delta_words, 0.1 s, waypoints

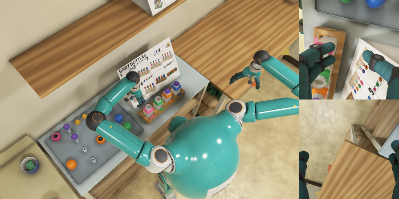R 554 1171 771, 0 100 1, -95 0 30, 126, tips 0 -75 146, 12 74 147, -12 74 147. L -63 1285 717, 3 100 -2, -79 3 62, 43, tips 0 31 146, 12 -30 147, -12 -30 146. Base. Camera 1453, 1 87 49, 100 -2 0

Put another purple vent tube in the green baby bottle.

R left 1 tipaway 0 L left 56 down 6 near 30 ccw 2 close 1t500500500i500500500m500500501 B499499500
